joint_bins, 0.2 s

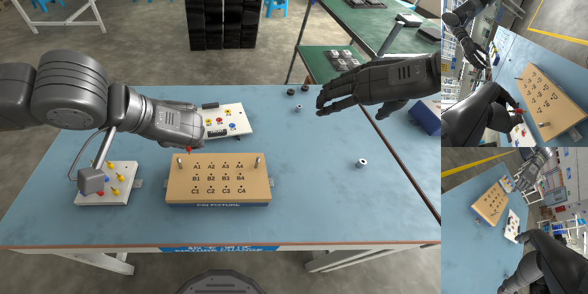R joints 96 77 -66 118 107 -67 -47, 449 -270 1004, 41 -7 -91, 16 99 0, 96, tips 15 -12 123, 21 106 124, 4 106 125, -13 107 122, -28 104 102. L joints 115 51 -95 132 86 -49 -12, 402 68 955, 42 0 -91, 0 100 1, 1, tips 15 -36 124, 16 -58 125, 7 -45 63, -10 -42 57, -22 -41 52. Torso joints 203. Base. Head 0 44. Camera 140 -1 1281, 62 0 -79, 0 -100 0

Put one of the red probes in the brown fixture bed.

128 128 128 128 128 128 128 255 128 128 128 128 128 128 128 128 128 128 128 128 128 128 128 127 104 130 117 136 133 119 0 128 128 128 128 128 128 128 128 128 128 128 128 128 128 128 128 128 128 128 128 128
